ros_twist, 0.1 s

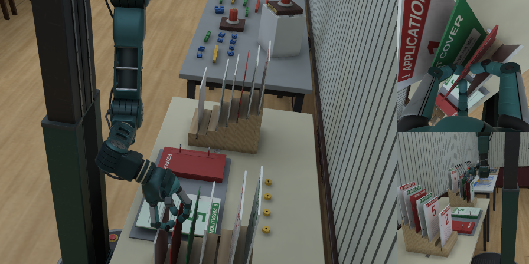R 304 -376 1004, 46 0 -89, -89 -2 -46, 18, tips 0 -5 146, 21 12 137, -21 12 137. Base. Camera 445 -1264 1900, -10 82 -57, 99 16 6

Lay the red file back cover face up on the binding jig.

twist: {linear: {x: 0.023, y: 0.002, z: 0.143}, angular: {x: 0.00, y: 0.00, z: 0.00}}
gripper: {position: 0.015}
thumb: {thumb_x: 0.000, thumb_y: 0.000, thumb_z: 0.000}
index: {index_x: 0.000, index_y: 0.000, index_z: 0.000}
middle: {middle_x: 0.000, middle_y: 0.000, middle_z: 0.000}
cmd_vel: {linear: {x: 0.000, y: 0.000}, angular: {z: 0.00}}
